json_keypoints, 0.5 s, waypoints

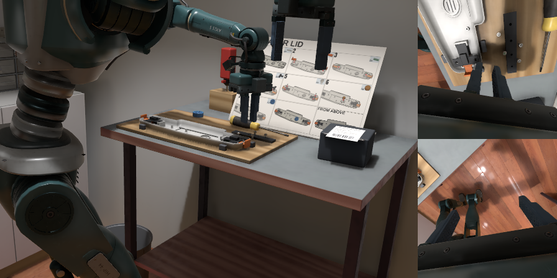R 347 -332 289, 0 0 -100, 0 -100 0, 110. L 484 -13 84, 0 0 -100, 100 1 0, 19. Base. Camera -222 -956 384, 50 81 -30, 86 -51 4
{"right": {"points": [347.1, -331.9, 408.7, 347.2, -266.9, 288.7, 347.2, -396.9, 288.7]}, "left": {"points": [483.9, -12.4, 204.4, 503.9, -12.7, 84.5, 464.7, -13.1, 84.3]}, "base": [0.0, 0.0, 0.000]}

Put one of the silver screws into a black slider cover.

{"right": {"points": [347.1, -332.0, 408.7, 347.1, -267.0, 288.7, 347.1, -397.0, 288.6]}, "left": {"points": [555.9, 0.6, 184.1, 574.8, -6.6, 64.2, 538.1, 7.2, 64.0]}, "base": [-0.1, 0.0, 0.000]}
